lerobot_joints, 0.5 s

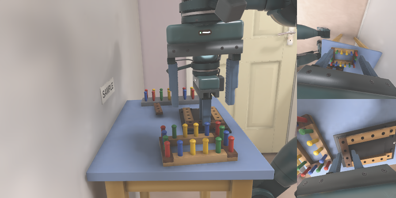R joints 94 18 -114 110 -94 67 -88, 360 -27 773, 0 0 -100, 1 -100 0, 31. L joints 103 46 -102 117 -83 84 -21, 399 168 891, 0 1 -100, 100 0 0, 80. Torso joints 306. Base. Camera 456 524 1001, 9 -95 -29, -99 -7 -7
{"right_j1.pos": 94.5, "right_j2.pos": 17.6, "right_j3.pos": -113.6, "right_j4.pos": 110.0, "right_j5.pos": -93.7, "right_j6.pos": 67.5, "right_j7.pos": -88.2, "right_grip.pos": 28, "left_j1.pos": 103.4, "left_j2.pos": 46.1, "left_j3.pos": -102.3, "left_j4.pos": 116.6, "left_j5.pos": -82.9, "left_j6.pos": 83.9, "left_j7.pos": -20.9, "left_grip.pos": 73, "t1.pos": 306.0, "forward.pos": 0.0, "left.pos": 0.0, "turn_left.pos": 0.0}

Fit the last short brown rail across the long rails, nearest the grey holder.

{"right_j1.pos": 95.7, "right_j2.pos": 21.0, "right_j3.pos": -112.8, "right_j4.pos": 110.2, "right_j5.pos": -92.2, "right_j6.pos": 68.4, "right_j7.pos": -83.2, "right_grip.pos": 28, "left_j1.pos": 103.4, "left_j2.pos": 46.1, "left_j3.pos": -102.3, "left_j4.pos": 116.6, "left_j5.pos": -82.9, "left_j6.pos": 83.9, "left_j7.pos": -20.9, "left_grip.pos": 73, "t1.pos": 306.0, "forward.pos": 0.0, "left.pos": 0.0, "turn_left.pos": 0.0}
